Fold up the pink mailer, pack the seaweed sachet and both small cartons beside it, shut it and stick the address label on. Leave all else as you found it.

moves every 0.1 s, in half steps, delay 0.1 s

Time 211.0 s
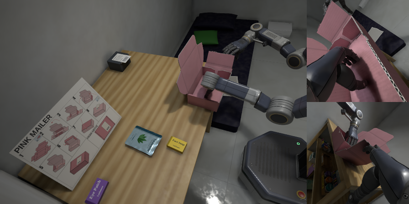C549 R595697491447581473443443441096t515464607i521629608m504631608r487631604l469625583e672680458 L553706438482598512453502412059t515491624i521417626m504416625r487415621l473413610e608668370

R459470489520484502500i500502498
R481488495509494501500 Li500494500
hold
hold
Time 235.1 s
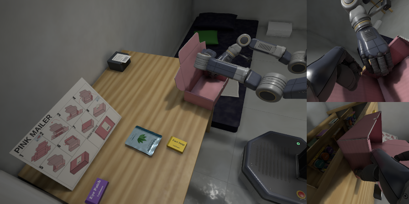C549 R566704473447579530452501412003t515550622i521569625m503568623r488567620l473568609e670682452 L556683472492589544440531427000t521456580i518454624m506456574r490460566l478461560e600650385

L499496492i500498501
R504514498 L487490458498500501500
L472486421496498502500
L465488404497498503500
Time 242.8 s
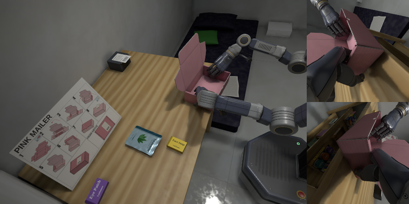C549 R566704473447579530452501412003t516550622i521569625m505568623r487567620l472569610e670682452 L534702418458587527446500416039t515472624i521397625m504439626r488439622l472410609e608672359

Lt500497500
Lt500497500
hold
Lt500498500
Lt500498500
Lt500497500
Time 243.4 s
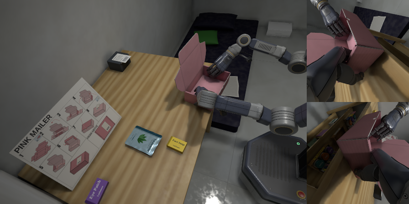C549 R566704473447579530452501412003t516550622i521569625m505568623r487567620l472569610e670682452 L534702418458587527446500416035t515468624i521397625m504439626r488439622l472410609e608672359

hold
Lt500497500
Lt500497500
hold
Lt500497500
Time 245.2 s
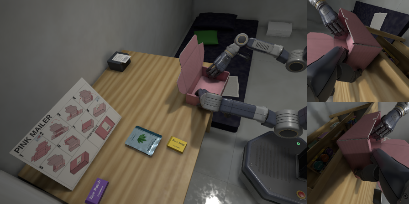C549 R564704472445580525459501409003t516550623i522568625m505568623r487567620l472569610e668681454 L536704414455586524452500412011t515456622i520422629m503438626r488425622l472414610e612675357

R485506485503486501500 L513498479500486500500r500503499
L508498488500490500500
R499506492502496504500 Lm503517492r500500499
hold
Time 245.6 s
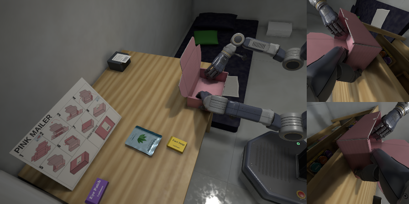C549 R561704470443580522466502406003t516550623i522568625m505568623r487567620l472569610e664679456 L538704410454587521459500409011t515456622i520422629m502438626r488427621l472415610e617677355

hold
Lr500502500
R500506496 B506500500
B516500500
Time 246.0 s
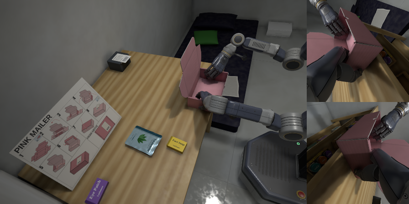C549 R561704470443579521466501406003t516550623i522568625m505568623r487567620l472569610e664679456 L538703410454587520459500409011t517456622i520422629m506438626r488427621l472415610e617677355

Lm499518492r500498501 B526500500
B535499500
B543499500
B548499500
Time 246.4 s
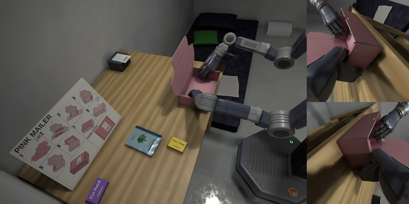C549 R549704475443579522466501406003t517550623i522568625m505567623r487567620l472569610e654679461 L526703415454586520459500409011t516456622i520422629m505438626r488426622l472415610e607677360

B550499500
B550499500
B548499500
B543499500
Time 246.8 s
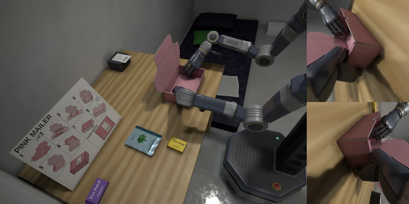C549 R529704484443579522466501406003t517550623i522568625m505567623r487567620l472569610e634679469 L505704424454587520459500409011t516456622i520422629m505438626r488426622l472415610e587677368

Lt503474486m500518491 B535500500
B526500500
B516500500
B506500500
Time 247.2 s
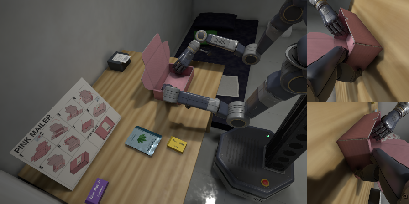C549 R515704490443580522466502406003t517550623i522568625m505567623r487567620l472569610e619679476 L492704430454587520459500409011t516456622i520422629m504438625r488426622l472415610e572677375

hold
hold
hold
hold
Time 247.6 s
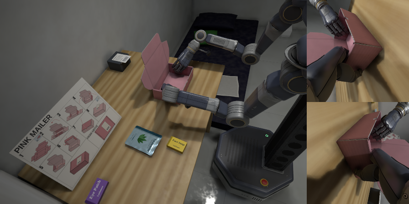C549 R515704490443579522466501406003t517550623i522568625m505567623r487567620l472569610e618679476 L492703430454587520459500409011t516456622i520422629m504438625r488426622l472415610e571678375

R500516496t501523488i499489498m499489495r501496499
R500526496t500516493i499494499m499492497r501497499
R501536497t499511495i499498500m500495498r501498499
R501544497t501513494i499497499m500499501r500501501
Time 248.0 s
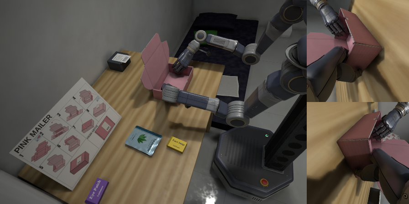C549 R515704490443579521466501406004t516549623i521568625m504567623r488567620l472569610e618679476 L492703430454586520459500409011t516456622i520422629m504438625r488426622l472415610e571677375

R501546497t501510495i500498499m500500501r500502502
Rt501508496i500499499m500500501
Rt501507498i500501500
Rt501506498r500499500 Lt503475487m501519491
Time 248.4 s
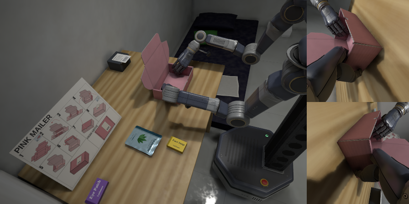C549 R515705490443580521465500406005t514548623i521569624m504568624r488569622l472569610e618679477 L492703430454586521459500409011t515456622i520422629m504438625r488426622l472415610e570677375

Rt502505498
Rm500500501
R499502503500500500500t501505498i500501500
Rr500499500
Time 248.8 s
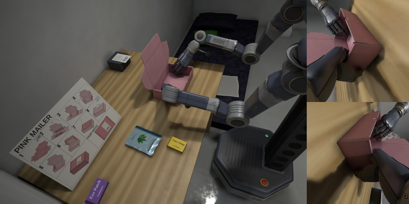C549 R515705490445581520466500406007t514547623i521570625m504569625r488568622l472569610e617679477 L492703430454586521459500409011t517456622i521422629m507438625r488426622l472415610e570677375

hold
hold
hold
hold
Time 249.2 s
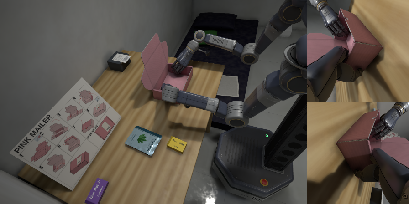C549 R514705490445581520465499406007t514547623i521571625m504569625r488568622l472569610e617679477 L491704430454587520459500409011t517456622i521422629m507438625r488426622l472415610e571678375

hold
R502498499500500500500 Lm498520490
hold
hold
Rm500500499
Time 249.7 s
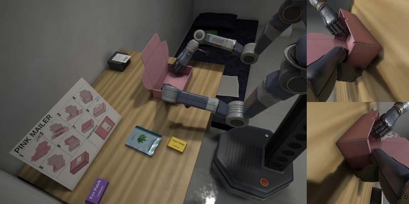C549 R514705491445581520465499406007t515547623i521571625m504569625r488568622l472569610e617678477 L492704430454587520459500409011t515456622i521422629m503438625r488426622l472415610e571678375

hold
R502498499500500500500
hold
hold
hold
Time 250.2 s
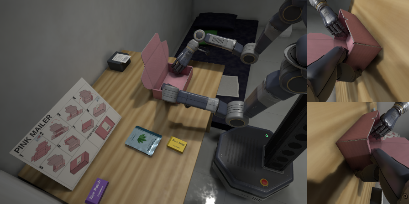C549 R514705491445581520465499406007t515547623i521571625m504569625r488568622l472569610e617678477 L492704430455587521459500409011t515456622i520422629m502438625r488426622l472415610e571677375

Lt504479490m502517492
Rt501499500i500501500m500501500r500501500l500502500 Lt502491496m501508497
Rt500484502i500504501m500505501r500505500l500506500 Lt500501500m500499500
Rt501474502i500506501m500507501r500509500l500510500 Lt500502500i500498500m500498500r500498500l500499500
Rt500472501m500507501r500509500 Lt500503500i500496500m500497500r500496500l500496500
Ri500503500m500504500 Lt500503500i500495500m500497500r500495500l500495499
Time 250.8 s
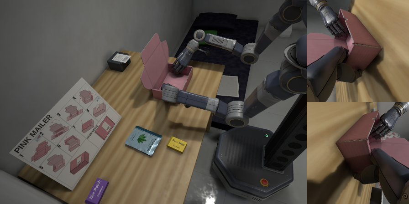C549 R514704490445581520465499406024t515535625i521574625m504573625r488572622l472575610e617678477 L492703430454587520459500409015t514459623i521421629m502436626r487425622l472414610e571677375

Lt500519501i500481496m500485499r500492500l500491497
Lt500534502i500468489m501479500r500483500l500488495
Lt500539501i500462483m501474500r500478500l500483491
Lt501534500i500470483m501472500r500474497l499477484
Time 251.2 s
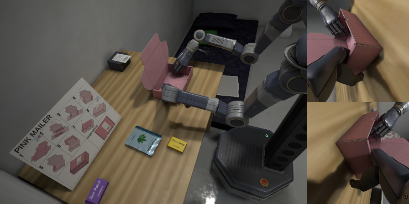C549 R514704490445581520465499406045t515517625i521577625m504577625r488578622l472579610e617678477 L491703430454587520460500409048t514475624i521403625m502422625r487415622l472404607e571677375

Lt501528494i500482488m501475496r500475492l498478482
Lt501525491m501474490r500474486
Lt501522488m501478488r500484490
Lt500515491i500498499m500485491r500492494l499496495
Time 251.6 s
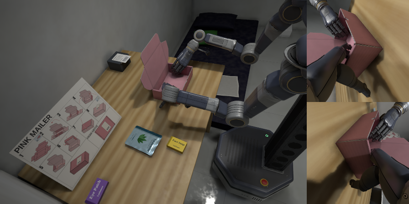C549 R515704490445581520465499406046t515516625i521577625m504577625r488578622l472579610e617678477 L491704430454587520460500409096t515517620i521372608m504390622r487382615l471381590e571678375

Lt499509494m500493495l499496495
Lt499503497
Lt500501499
Ll500499498
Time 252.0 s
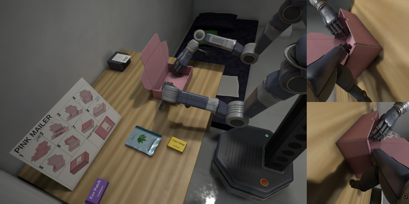C549 R515704491445581520465499406046t515516625i521577625m504577625r488578622l472579610e617678477 L492704430454587520460500409096t515532611i521370607m504375613r487374609l470377586e571678375

R502500499 Ll500501501
R502508495505498507500 L502494499l500501501
R504516490508496508500 L503484501
R504502488 L502450499l500499499
R502484488 L499416498
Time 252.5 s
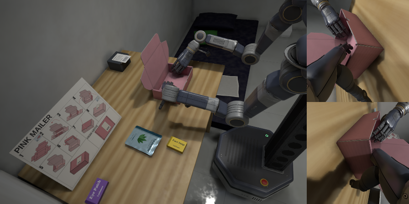C549 R514705490442579521466500406046t515516625i521577625m504577625r488578622l472579610e618679476 L492703430454587520460500409096t515532611i521370607m504375613r487374609l471380589e570677376

R499452492 L491420478
R500424494 L483444453499502498500
R507420495498504501500 L472474427i500502502
R517428499496510500500 L462496409501504497500i500504504
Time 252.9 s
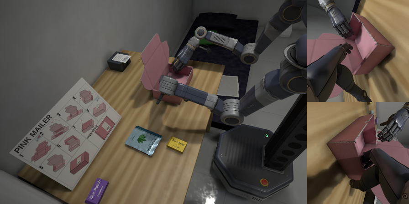C549 R514695488442579521467501406046t515516625i521577625m504577625r488578622l472579610e616678477 L490687425455587520459500409096t515532611i521370607m504375613r487374609l471379588e564674376

R532452504491518499500 L458506403501504497500i500505504
R546478507484526498500 L458508403499504498500
R553492508482528499500 L459508400498504496500
R556494509482530499500 L459508400498504496500
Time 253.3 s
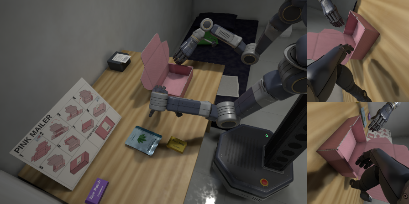C549 R521685489446581523454495411046t515516625i521577625m504577625r488578622l472579610e619679476 L480687405457587522456501410096t515532611i521375611m504375613r487374609l471379588e557671370

R556494509481530497500 L459508402499504498500
R555494507481530497500 L459508402499504498500
R553492508482530499500 L460508404499504498500
R554492510484530498500 L462510408499504498500
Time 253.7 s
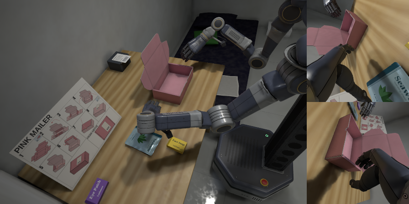C549 R533683491452585523435484426046t515516625i521577625m504577625r488578622l472579610e628683469 L471689382460588524453503412096t515532611i521375611m504375613r487374609l471379588e547663361

R556494509483530496500 L477526438499502498500
R556494509481530497500 L493548477
R554494510482528499500 L502540499
R555494512482528499500 L503514503
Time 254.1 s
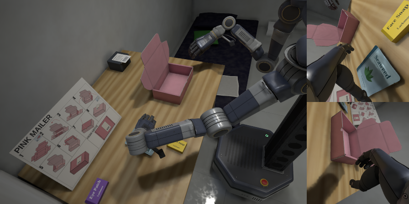C549 R545682493459589521420476446046t515516625i521577625m504577625r488578622l472579610e636684461 L465696369462589525451504413096t515532611i521375611m504375613r487374609l471379588e541656353

R555492512481530497500
R554492510481530497500
R554494510481530497500
R554494510484530498500
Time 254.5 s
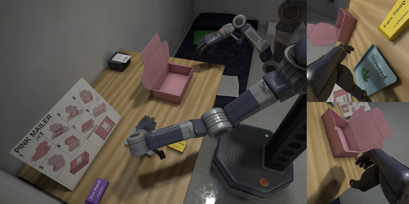C549 R558681495465592517409471469046t515516625i521577625m504577625r488578622l472579610e643684454 L465698369462589524452503413096t515532611i521375611m504375613r487374609l471379588e541657353

R537496506488518498500
R514498503496506500500
hold
hold
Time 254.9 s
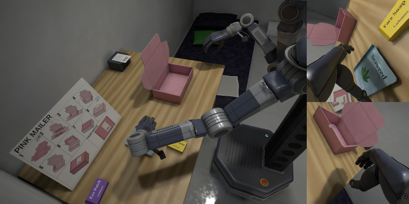C549 R565680496468594514406470485046t515516625i521577625m504577625r488578622l472579610e646684449 L465698369462589524452503413096t515532611i521375611m504375613r487374609l471379588e541657353

hold
hold
R504500500
R506498500 L504496500
hold
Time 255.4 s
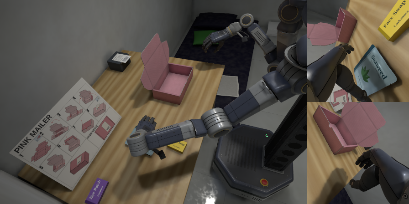C549 R565680496468594514406470485046t515516625i521577625m504577625r488578622l472579610e646684449 L465698369462589524452503413096t515532611i521375611m504375613r487374609l471379588e541657353

hold
R503500501 L503502501
L503522501
L503540501
